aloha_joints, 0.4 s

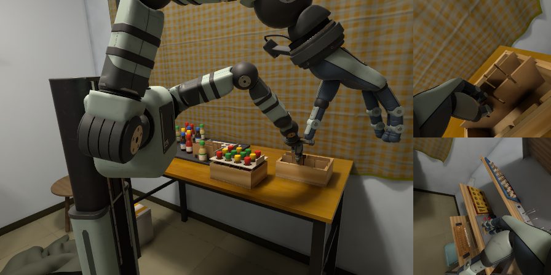R joints 166 -15 -45 111 -47 -25 0, 470 -307 379, 0 0 -100, 100 0 0, 81, tips 13 -10 103, 18 89 104, 3 90 105, -11 90 102. L joints 114 -10 -21 84 17 -11 63, 596 376 82, 9 9 -99, -43 -89 -12, 2, tips 13 -31 104, 20 -45 106, 6 -46 105, -8 -36 47. Torso joints 677. Base. Camera 310 -656 472, -11 96 -27, 99 10 -4
[1.987, -0.178, -0.361, 1.472, 0.294, -0.192, 1.105, 0.02, 0.013, -0.031, 0.104, 0.020, -0.045, 0.106, 0.006, -0.046, 0.105, -0.008, -0.036, 0.047, 2.900, -0.259, -0.789, 1.930, -0.821, -0.432, -0.001, 1.00, 0.013, -0.010, 0.103, 0.018, 0.089, 0.104, 0.003, 0.090, 0.105, -0.011, 0.090, 0.102, 0.677, 0.000, 0.000, 0.000]

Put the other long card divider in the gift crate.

[1.987, -0.178, -0.361, 1.472, 0.294, -0.192, 1.105, 0.16, 0.013, -0.026, 0.104, 0.020, -0.052, 0.106, 0.006, -0.052, 0.105, -0.008, -0.035, 0.050, 2.901, -0.259, -0.790, 1.930, -0.821, -0.433, -0.001, 1.00, 0.013, -0.010, 0.103, 0.018, 0.089, 0.104, 0.003, 0.090, 0.105, -0.011, 0.090, 0.102, 0.677, 0.000, 0.000, 0.000]
